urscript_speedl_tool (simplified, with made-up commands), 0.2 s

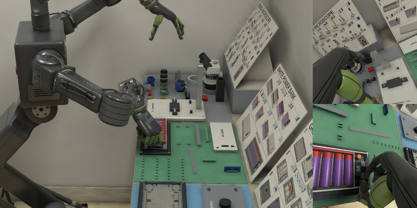R -25 934 1639, -16 98 10, 84 19 -51, 4, tips 18 32 106, 19 58 108, 7 44 65, -10 42 58, -22 41 53. L 42 626 1947, 0 100 0, -98 0 -17, 96, tips 15 12 123, 21 -106 124, 4 -106 125, -13 -107 122, -28 -104 102. Base. Camera 1743, 0 43 90, 100 -1 0

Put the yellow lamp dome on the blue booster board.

right: speedl(in_tool([0.000, -0.002, -0.014, 0.00, 0.00, 0.00]), a=5)
right: rq_move(239)
right: set_thumb([0.000, 0.001, -0.006])
right: set_index([0.000, 0.000, 0.000])
right: set_middle([0.000, 0.000, 0.000])
right: set_ring([0.000, 0.000, 0.000])
right: set_little([0.000, 0.000, 0.000])
left: speedl(in_tool([0.000, 0.000, 0.000, 0.00, 0.00, 0.00]), a=5)
left: rq_move(0)
left: set_thumb([0.000, 0.000, 0.000])
left: set_index([0.000, 0.000, 0.000])
left: set_middle([0.000, 0.000, 0.000])
left: set_ring([0.000, 0.000, 0.000])
left: set_little([0.000, 0.000, 0.000])
set_base([0.000, 0.000, 0.00])
